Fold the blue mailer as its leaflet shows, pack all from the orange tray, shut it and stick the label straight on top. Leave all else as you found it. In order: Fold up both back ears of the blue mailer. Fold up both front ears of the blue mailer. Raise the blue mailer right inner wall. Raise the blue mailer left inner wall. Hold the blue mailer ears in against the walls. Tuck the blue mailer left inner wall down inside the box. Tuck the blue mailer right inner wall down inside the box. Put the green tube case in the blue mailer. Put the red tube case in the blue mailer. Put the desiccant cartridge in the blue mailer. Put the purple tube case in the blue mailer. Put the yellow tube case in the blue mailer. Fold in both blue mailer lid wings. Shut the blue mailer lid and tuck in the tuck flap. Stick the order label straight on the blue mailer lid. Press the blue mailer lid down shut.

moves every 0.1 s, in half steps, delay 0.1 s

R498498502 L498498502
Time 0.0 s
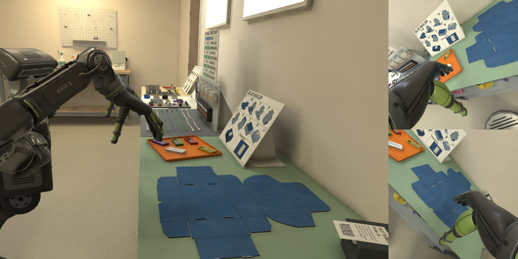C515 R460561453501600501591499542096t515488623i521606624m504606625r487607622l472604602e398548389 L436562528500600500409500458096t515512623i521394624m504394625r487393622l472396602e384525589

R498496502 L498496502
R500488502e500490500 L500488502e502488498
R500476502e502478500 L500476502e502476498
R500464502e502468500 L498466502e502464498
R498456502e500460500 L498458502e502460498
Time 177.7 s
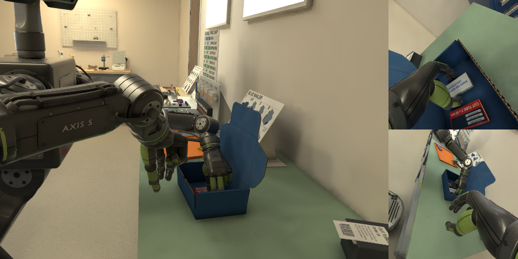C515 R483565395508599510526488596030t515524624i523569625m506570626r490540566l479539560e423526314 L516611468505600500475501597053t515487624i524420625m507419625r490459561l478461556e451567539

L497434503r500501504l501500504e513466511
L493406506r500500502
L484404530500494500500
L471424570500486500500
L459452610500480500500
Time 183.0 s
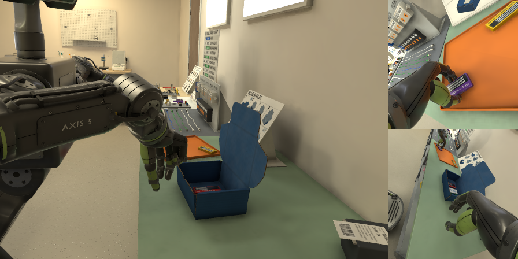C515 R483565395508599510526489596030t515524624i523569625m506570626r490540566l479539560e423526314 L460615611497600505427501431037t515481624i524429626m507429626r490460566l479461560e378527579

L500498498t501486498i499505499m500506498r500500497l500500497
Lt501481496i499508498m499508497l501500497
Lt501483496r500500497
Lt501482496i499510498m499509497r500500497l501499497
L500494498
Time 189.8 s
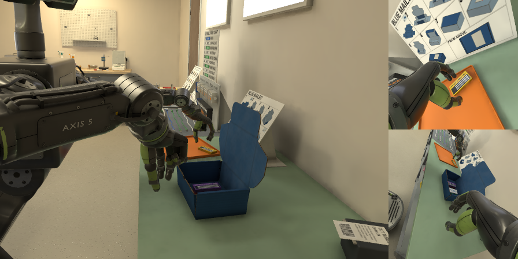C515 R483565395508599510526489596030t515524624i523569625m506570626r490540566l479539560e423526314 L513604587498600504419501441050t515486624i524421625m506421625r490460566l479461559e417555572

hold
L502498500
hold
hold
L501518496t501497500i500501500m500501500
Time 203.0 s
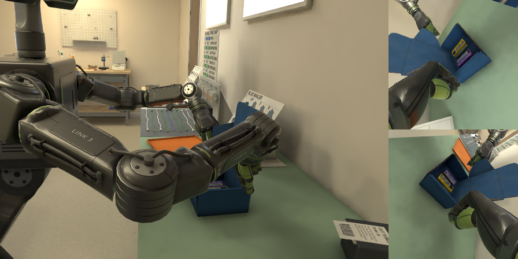C515 R537589437525597507475499597000t514543623i518551626m505546624r490543556l478542551e481552360 L514592520525597506474500597000t516454622i524450625m505456622r490459558l479460553e429556566

R503498524 L515496484i495514493l500499499
R503494497 L499494506r500499499l500499499
R499490461 L481490535i500518492r500499499
R498482437e485486460 L467480553r500499499l500499499
R496472429 L462470558
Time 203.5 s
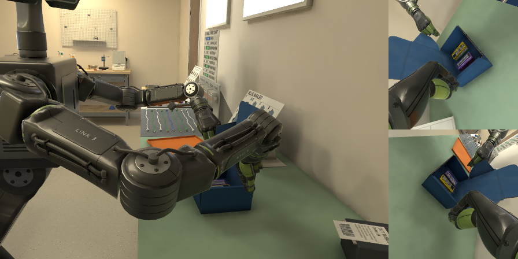C515 R538588433525597507475500597000t514543623i518551626m505546624r490543556l478542551e480550358 L513590525525597507474500597000t515454622i521448626m505456622r490457556l478458551e427555568

R497450441 L468452548
R498424464 L480424529
R500404484 L492404512
R501394494 L497394503
R500404498 L498406498
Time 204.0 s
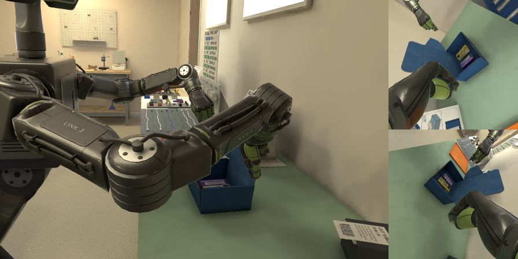C515 R538564424525596507475499597000t514543623i518551626m505546624r490543556l478542551e480542354 L509567532525597506474500597000t515454622i521448626m505456622r490457556l478458551e425547571

R496426499 L498426498
R496452499 L496452499
R498478498 L498478498
hold
hold
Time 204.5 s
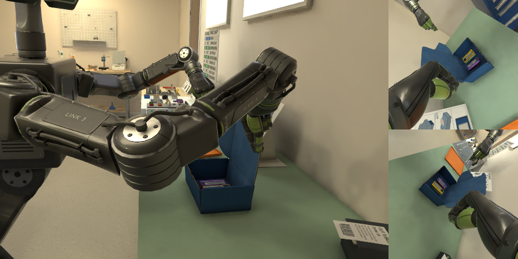C515 R537556424525597507475499597000t514543623i518551626m505546624r490543556l478542551e481537355 L509559532525597507474500597000t515454622i521448626m505456622r490457556l478458551e428543570

L498498498
R499500506500496500500t504522489i502487494m500493495r500500501l500500501 L503498495498506500500t503481490i499514493m500504497r500500501l500501501
R503500522502490502500t502503497i503498498m501509500r500499502l500500503e514492524 L513498487497512503500t501500498i502496500m501490502r500501504l501502502e527494486
R509498541505482505500t500480502i503518501m501522502r500499505l501498506 L530500479493520504500t500522503i502482501m500472505r500502508l501501505
R515498558506474509500t499471502i502524501m500524502r500498505l501498507 L543500472491528504500t499531503i501478500m501472504r500501506l500502505
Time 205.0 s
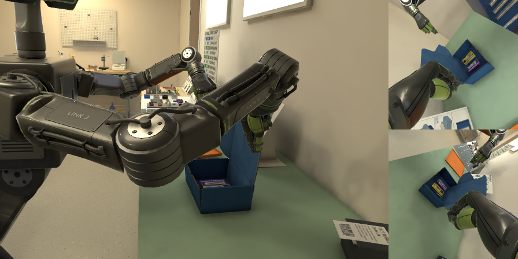C515 R538556429523597510468497595000t515541623i522555625m507556624r490542558l478541554e484536360 L512559530524597502482503598000t516456622i524442626m505446624r490459560l479460553e433543567

R518500568509470510500i502519500m499518501 L548504467489532505500t499528503i500484500m501481502r500500503l500501503
R516500572509470510500t500487500i501513499m499512500r500500502l500499503 L548506467489532505500i500488499m501489499r500500502l500500502
R514504562506472509500r500500502 L540512470491528504500r500500502l500500502
R509514549505478505500r500500502 L532518476494522501500
R505526532505488503500r500500502 L521524483496514501500m500498500r500501501l500500502
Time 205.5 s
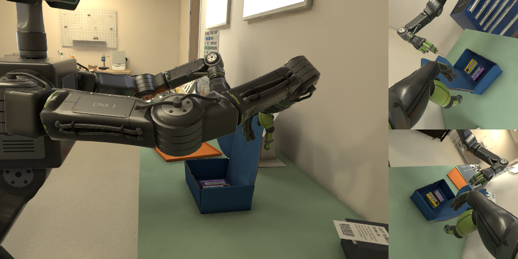C515 R543559447510597521445488583048t515515625i523578625m506578626r490541563l478539559e491532386 L524562522518598487509512599047t515484625i524422625m506422625r490459565l478461558e450541553

R504534516r500500502 L510530490r500501501l501500501
R503540505500498500500 L505534495l501500501
R503540503r500499501 L505536497
R500530502r500499501 L503528497
R498514500
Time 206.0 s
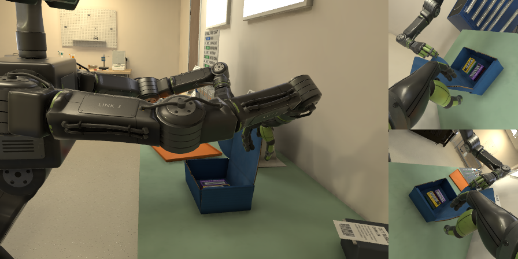C515 R545569450508597522443487581048t515515625i523579625m506578626r490540566l478539559e491536391 L527571520517597485511513599048t515484625i524421625m506422625r490460566l479461559e453544550

hold
hold
hold
L498498498
hold
hold
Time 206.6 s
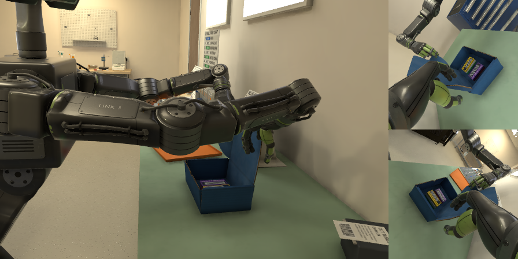C515 R545569450509597522443487581048t515515625i523579625m506578626r490540566l478539559e491536391 L527571520517597485511513599048t515484625i524421625m506422625r490460566l479461559e452544550

R495496497
hold
R495498497
hold
R496498499500502500500t500506500i500494500m500494500 L497498497t500494500i500506500m500506500
R488498503502508500500t500513500i500488500m500488500 L494496491498494500500t500488500i500512500m500512500
R479496509502516502500i500488500m500487500 L490496484496486501500t500488500i500512500m500512500
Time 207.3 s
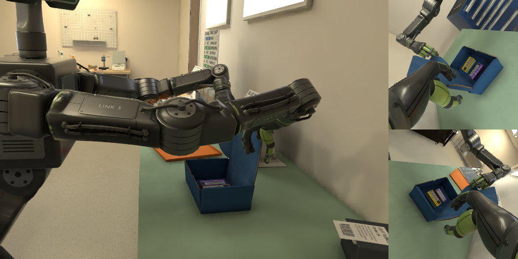C515 R544569450509597522445487583037t515521625i523573625m506572626r490540566l478539559e490537389 L527571520517597485510513599037t515479625i524427625m506427625r490460566l479461559e452544551

R476496510503520503500t500512500i500488500m500488500 L490494482496484499500t500488500i499512500m500512500
R474494512504520501500t500498500i500495500m500494500e493518459 L491494479496484499500t500496499i499502500m500502500
R476496514504520501500t500500499i500497500m500499500 L494494481496484499500t501488496i499506498m500505498r500500498l500500499
R479496517505520503500t501507498i500498499m500498498r500500499 L493496479494484499500t502479492i499509497m500508496r500500497l500500497
R484496518505520503500t502520494i499493497m500493496r500500497l501501498 L494494481494486499500t503474489i498513495m500512494r500500497
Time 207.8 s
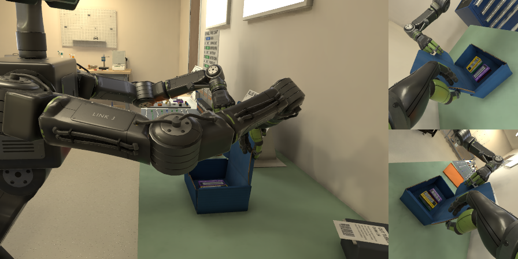C515 R539568453511597523460484590022t514526624i523562626m506562626r490540566l478539559e488543378 L525571515519597485496516599012t516466623i523438624m506438624r490460565l479461559e447549555

R485494522506518501500t503529489i498488495m499488494 L496494481496486501500r500500497l501499497e490504509
R486494522504518501500t503526489i498490496m499490495r500500497l501500497 L497492480496486499500t500491497i500504499m499507498r500500497
R486494520504518501500t503520492i499493498m499490496r500500497l500500498 L496492481496490499500t500491497i500505499r500500497l501499498
R487494515t502517493m500489495r500500497l500500498 Lt500488495i499507498m499507498r500500497l500500498
R492496510i499493498m500489496r500500497l500500498 L497496488500500500500t500488495i499506498m500505498r500499497l500500498
